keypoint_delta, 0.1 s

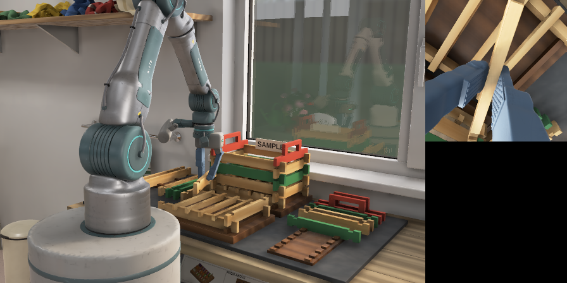R -25 389 1433, 0 100 0, -96 0 26, 11. Base. Camera 526, 0 18 98, 100 -1 0

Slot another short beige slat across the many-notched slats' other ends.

R459510519487501502510500502 B500500500
